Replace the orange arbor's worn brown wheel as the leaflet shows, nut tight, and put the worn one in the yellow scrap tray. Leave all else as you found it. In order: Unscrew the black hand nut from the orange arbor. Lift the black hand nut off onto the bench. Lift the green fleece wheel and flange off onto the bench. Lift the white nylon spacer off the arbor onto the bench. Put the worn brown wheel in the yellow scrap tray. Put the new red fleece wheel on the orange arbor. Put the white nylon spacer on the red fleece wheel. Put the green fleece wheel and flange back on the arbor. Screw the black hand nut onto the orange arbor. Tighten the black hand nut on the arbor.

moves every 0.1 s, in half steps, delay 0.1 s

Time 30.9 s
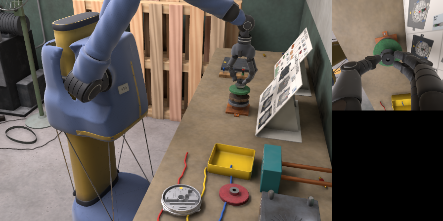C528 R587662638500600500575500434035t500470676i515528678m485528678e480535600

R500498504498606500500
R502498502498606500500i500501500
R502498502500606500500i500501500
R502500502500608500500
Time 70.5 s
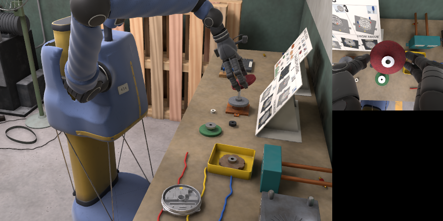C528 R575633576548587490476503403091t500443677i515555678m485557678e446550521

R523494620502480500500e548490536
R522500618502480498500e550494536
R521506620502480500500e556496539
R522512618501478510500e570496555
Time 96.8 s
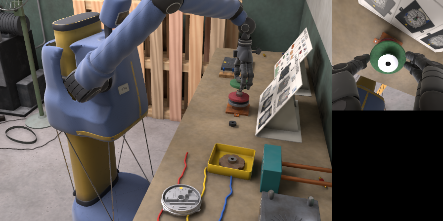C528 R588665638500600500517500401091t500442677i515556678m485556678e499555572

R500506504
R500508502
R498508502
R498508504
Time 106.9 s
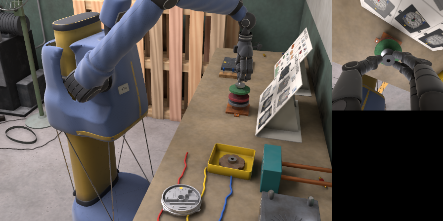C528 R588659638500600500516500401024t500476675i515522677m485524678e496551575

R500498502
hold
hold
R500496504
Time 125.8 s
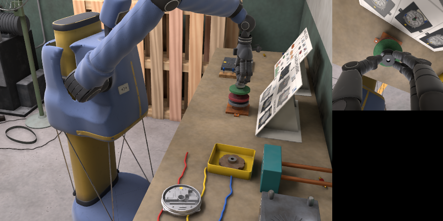C528 R588662638500600500516500401024t500476676i515522677m485523677e498553574

hold
hold
R498502502
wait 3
R498502502500508500500
R500502502500544500500
R500502500500582500500
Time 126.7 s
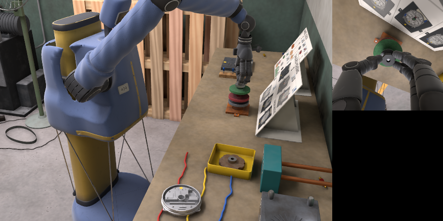C528 R588662638500600500509500400024t500476676i515522677m485523677e499554572

R500504500500598500500
R500502500500600500500
R500502500498600500500
R498504500498598500500e522530485
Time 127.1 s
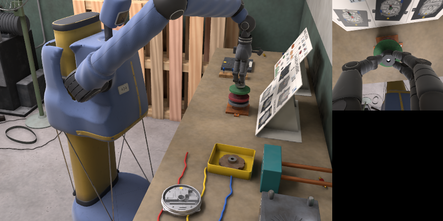C528 R588662638500600500440500420024t500476675i515522677m485524677e504562567

R498502500500598500500
R498502500500598500500
R498504500500598500500
R498504500500598500500
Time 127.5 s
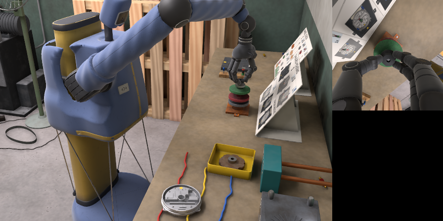C528 R588662637500600500402500483024t500476675i515522677m485524677e508568562

R498502500500594500500e515522492
R496502501498588500500e500496504
R496502501498586500500e500498504
R496502501500586500500e504506499
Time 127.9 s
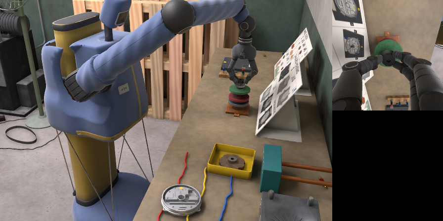C528 R588662637500600500414500550024t500476675i515522677m485524677e508569562

R498502502500584500500e498498502
R496504501500584500500
R496502503500586500500e509514493
R498502504500586500500e499494506
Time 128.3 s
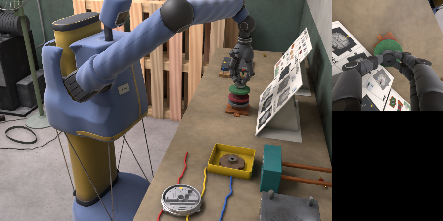C528 R587662637500600500462500593024t500476675i515522677m485524677e508570561

R498502504498584500500
R498502504498584500500e511514495
R498502504500584500500e500498502
R498502504500584500500e497496506
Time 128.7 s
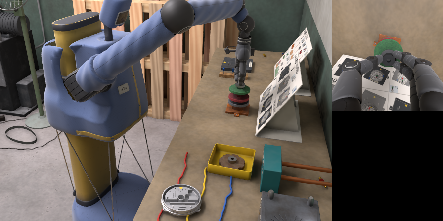C528 R587663637500600500526500596024t500476675i515522677m485524677e508569561

R498502504498584500500
R500502504500584500500e506504501
R500504504500586500500e500496504
R500502504498592500500
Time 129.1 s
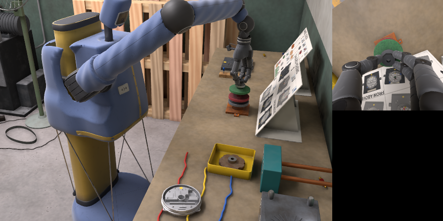C528 R587663637500600500580500561024t500476675i515522678m485524677e508568562

R500502504500594500500e515522494
R500504504500590500500e502500502
R500502504500584500500e501498506
R500502504500556500500
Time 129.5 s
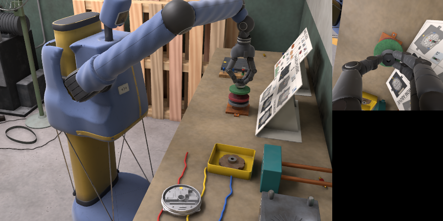C528 R587663638500600500600500496024t500476675i515522677m485524677e509569562

R500502502500522500500
hold
hold
Rt500510496i500494498m500491497e497494506
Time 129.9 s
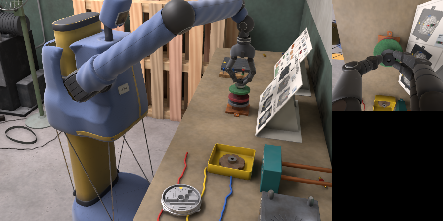C528 R587663638500600500598499478024t500476675i515522677m485524677e509570561

R498498500500496502500t500502500i500499500m500498500e491482511
R498498500500484502500t500499500i500501500m500501500e488478513
R500500500500466500500t500497500i500502500m500502500
R498500500500438500500t500497500i500503500m500503500
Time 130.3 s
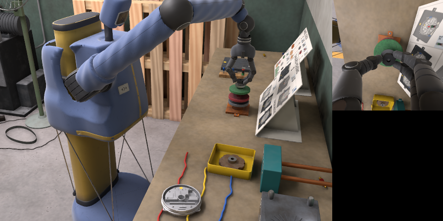C528 R587662638500600500599500487028t500474676i515524678m485525678e506566564

R498498500500414500500t500495500i500506500m500505500
R498498500500404500500t500494500i500506500m500505500
R498498502500402500500t500496500
R500498502500404500500e483474520
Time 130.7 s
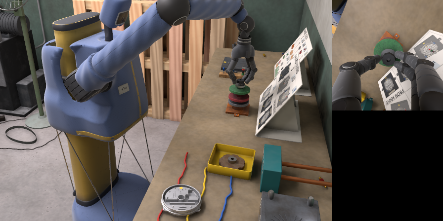C528 R587663637500600500586500551039t500468676i515530678m485530678e503561566

R502496500500404500500
R500498500500404500500
R500498500500402500500e479472526
R502498500500398500500
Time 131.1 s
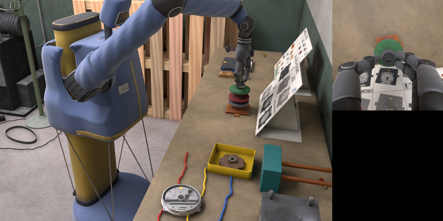C528 R587663637500600500528500596041t500468676i515531678m485532678e498554571

R502496502500398500500
R501498504500398500500e480472532
R502498502500400500500
R500496502500398500500e478472534
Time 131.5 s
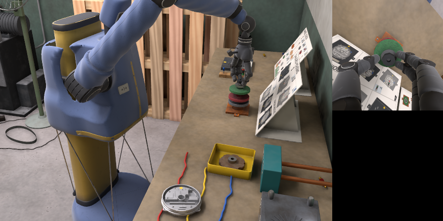C528 R587663637500600499451500587041t500468676i515531678m485532678e493548579

R500498502502396500500
R500498504502396500500e479476538
R501498504500396498500
R500496504500394498500
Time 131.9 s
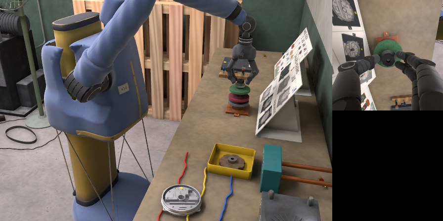C528 R588663637499600500403499525041t500468676i515531678m485532678e487541588

R500498504500394500500e480480544
R500498504500394500500
R500498504502392500500
R498498504502392500500e482486546
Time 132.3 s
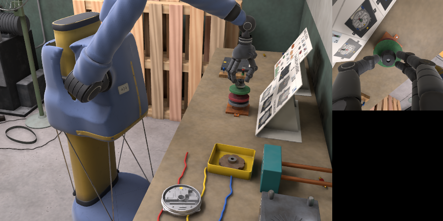C528 R588663638500600499417499445041t500468676i515531678m485532678e483537598

R498498504500394500500
R498498504500396500500
R498498502502394500500
R498498502502398500500
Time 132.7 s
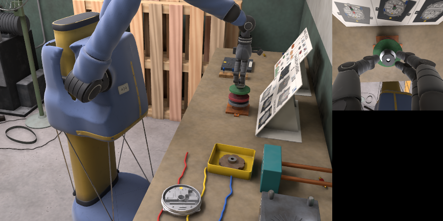C528 R588663638499600499484499401041t500468676i515531678m485532678e478534610

R496498501500406500500
R496498501500414500500e496498518
R498496502502438500500e505502493
R498498500502472500500
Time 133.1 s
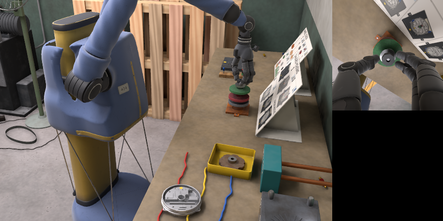C528 R587663638500600499552500414041t500468676i515531678m485532678e476533615

hold
hold
hold
hold
hold
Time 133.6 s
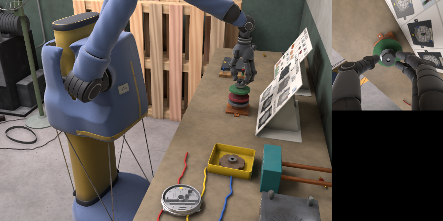C528 R587663638500600500557500418041t500468676i515531678m485532678e476533615

hold
R498498500
hold
R498498502
hold
Rt500503500i500496500m500497500
R500496504t500510500i500489500m500489500e507504489
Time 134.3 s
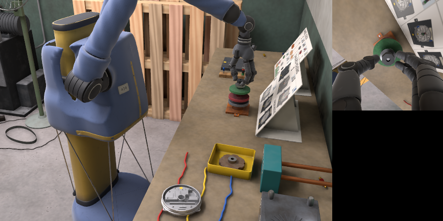C528 R587663638500600500557500418040t500468676i515531678m485531678e476533614

Rt500510500i500489500m500489500e508504483
Rt500501500i500499500m500499500e508504483
R498496502498504500500t500505498i500497498m500497498e510504481
R500498502498518500500t500513495i500491496m500491496e514508469
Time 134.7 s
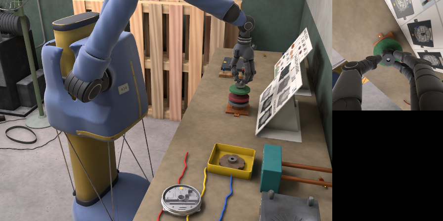C528 R587662638500600500556500417029t500473676i515524678m485525678e477533611

R500498502500534500500t500518493i500487495m500487495e519512458
R500496502500564500500i500488496m500488496
R502498502500594500500t500517494i500487496m500487496
R502496502500606498500
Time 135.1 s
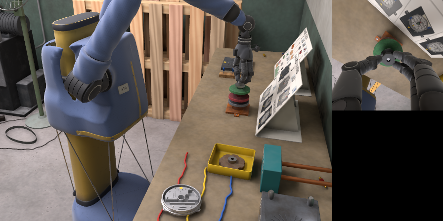C528 R587663638500600500511500401025t500476675i515523677m485524677e481536600

R502496500498606500500
R502498500498606500500
R500498500498606500500
R500498500500606500500
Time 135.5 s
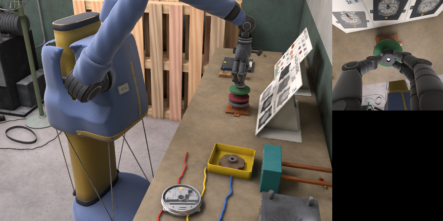C528 R588662638500600500434500425025t500475676i515522677m485523677e487540589

R500498500500604500500e527526461
R498498500498606500500
R498498500498606500500
R498498500500604500500
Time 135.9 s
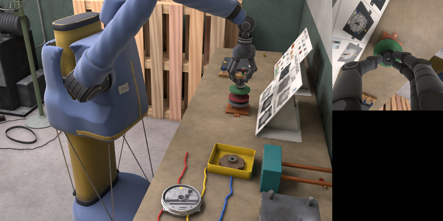C528 R588663637500600500400500497025t500475676i515522677m485523677e492547579

R498498500500600500500e526530471
R496498500498600500500
R496498500498600500500
R496498500500594502500e518522484
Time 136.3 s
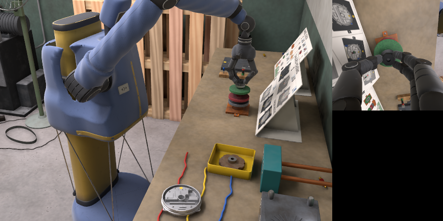C528 R588663637501600500427501568025t500475676i515522677m485524677e497553572

R496498501500586502500
R496498501498584500500e518522486
R496498501500588500500
R496498501500592500500
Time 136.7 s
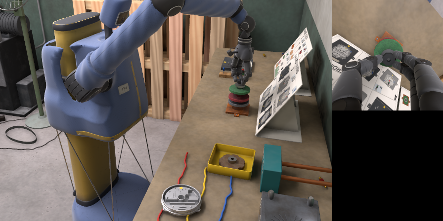C528 R587663637500600500486500599025t500476676i515523677m485524677e501558568

R496498503500596500500e522528485
R496498503498596500500
R495498505498596500500
R495498505500596500500e522530487
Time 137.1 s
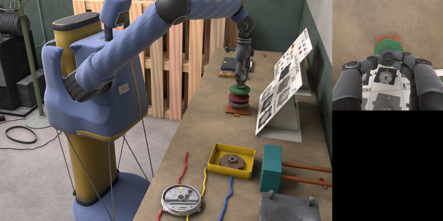C528 R587663637500600500557500582025t500476676i515523677m485524677e505564563

R497498506500596500500
R497498506500596500500
R497498506500594500500e519526492
R497498506500588502500e510510501
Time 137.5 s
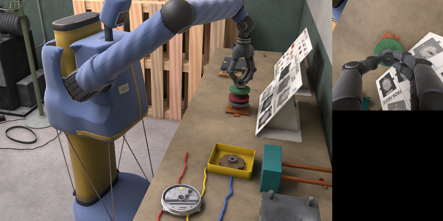C528 R587663637500600500598500522025t500476676i515523677m485524677e509570560

R499498506500582500500e499494510
R500498504500552500500
hold
hold
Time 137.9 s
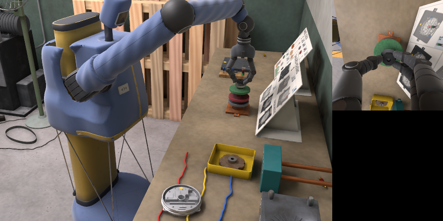C528 R587663638500600500598500482025t500476676i515523677m485524677e509569561

hold
Rt500509497i500493498m500493498e495490507
R500496504500498500500t500501500i500499500m500499500e490480513
R498496504500484500500t500499500i500501500m500501500e488478515
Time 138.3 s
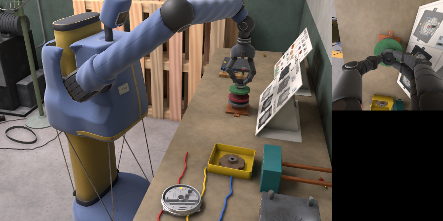C528 R587663638500600500599500483026t500475676i515524678m485524677e507567563

R498498504500466500500t500498500i500502500m500502500
R498498504500438500500t500497500i500503500m500504500
R500498500500414500500t500495500i500505500m500505500
R500498500500404500500t500495500i500505500m500505500
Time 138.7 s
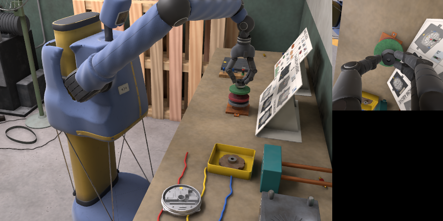C528 R587663637500600500596500528034t500472676i515528678m485529678e504563565

R498498502500402500500t500496500m500503500
R500498502500404500500e483474520
R500498500500404500500i500501500
R500496500500402500500t500499500e481472524
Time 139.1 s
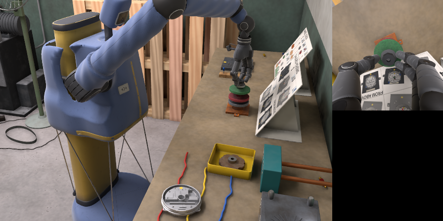C528 R587663637500600500551501586041t500468676i515531678m485531678e500557569

R502498500500400500500
R502498502500398500500e478472528
R502498502500398500500
R500496502500400500500e478472532
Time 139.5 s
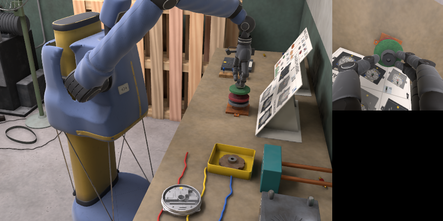C528 R587663637500600499475500597042t500467676i515531678m485531678e495550576

R500498502500398500500
R501498504500398500500e480476534
R501498504502398500500
R501496504502394500500e477476539
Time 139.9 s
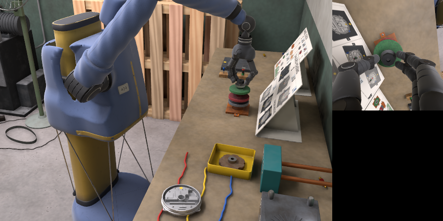C528 R587663637499600500413500550042t500467676i515531678m485531678e490544584

R501496504500394498500
R500496504500394498500
R498498504500392500500e480480544
R498500504500394500500
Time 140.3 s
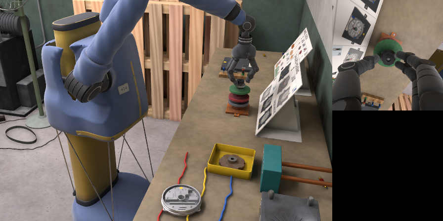C528 R588662637500600499405499469042t500467676i515531678m485531678e484538595

R499498506502394500500
R500496504502394500500e482486546
R498498502500394500500
R496498503500394500500
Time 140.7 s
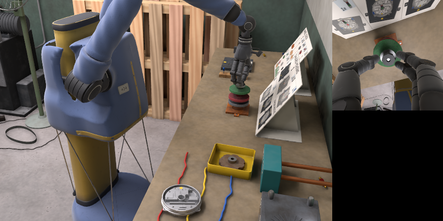C528 R588663638500600499458499409042t500467676i515531678m485531678e479534606

R498498504502392500500
R498498502502396500500
R496498501500406500500e495498526
R496498501500416500500e499500506
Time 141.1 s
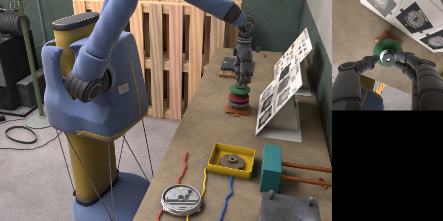C528 R587663638500600499536499407042t500467676i515531678m485531678e476533615

R498498502500438500500
R498498500500472500500
hold
hold
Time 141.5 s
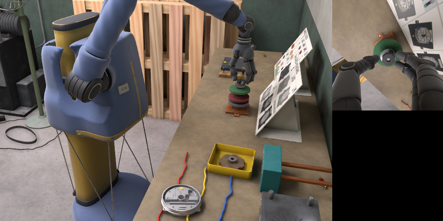C528 R587663638500600499561500421042t500467676i515531678m485531678e476533616

R500498502t500503500i500496500m500497500e508504485
Rt500511500i500488500m500489500e511504479
Rt500511500
R498498502500504500500t500500501i500499500m500500501e509504479
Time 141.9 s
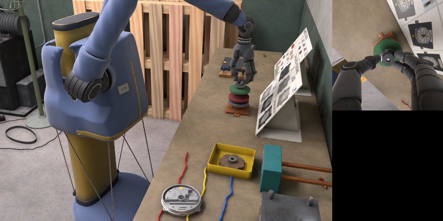C528 R587663638500600500561500420027t500474677i515524678m485524678e477533614

R498498504500516500500t500504498i500497498m500498499e515508464
R500498502500534500500t500512495i500491496m500492496e518510454
R500498502500566500500t500518493i500485495m500486495
R500498502500594500500i500487496
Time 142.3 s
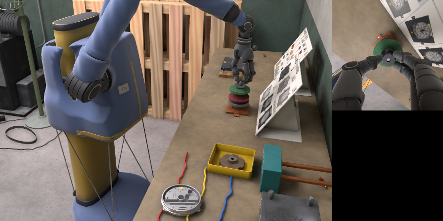C528 R587663638500600500535500406025t500476676i515523677m485524677e479534604

R500496502500604500500t500517494i500487496m500487496
R500496502500606500500
R500496502498606500500
R500496500498606500500e527522463
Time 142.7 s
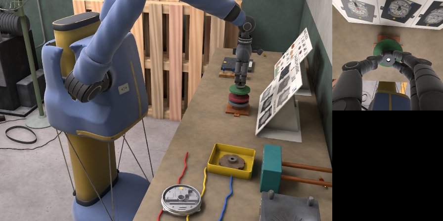C528 R588663638500600500455500411024t500476676i515522677m485523677e485539592

R500498502500608500500
R500498500500608500500
R498496500500606502500
R498496502498604502500e526528469
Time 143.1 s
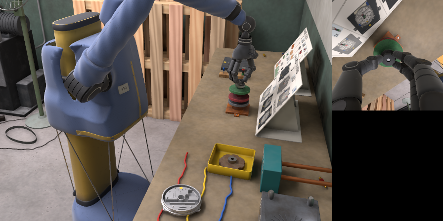C528 R588663637500600501404500473024t500476676i515522677m485524677e491545582

R498498502498604500500
R498498502498602500500
R498496502500602500500e528532471
R498498502500600500500
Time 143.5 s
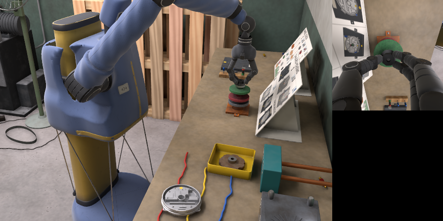C528 R588663637500600500414500551024t500476676i515522677m485524677e496551574

R496498501500594500500e523528479
R496498501500586502500e515516490
R498498504500586502500
R498498504500590500500e520528482
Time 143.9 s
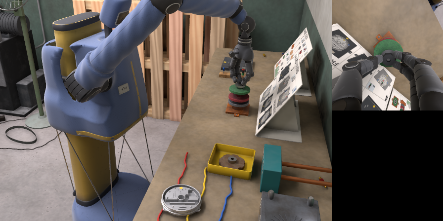C528 R587663637500600500467500594024t500476676i515522677m485523677e500556569

R496496503500594500500
R496496503498596500500
R498498504500596500500e524530485
R498498504500596500500
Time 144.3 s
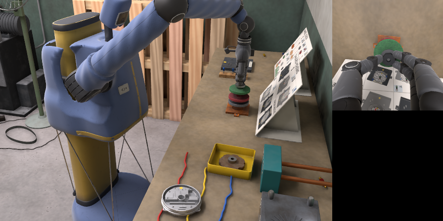C528 R587663637500600500539500592024t500476676i515522677m485524677e503562565

R498498504500596500500
R497498506500596502500e524530489
R497498506500598502500
R499498506498594500500e519526492
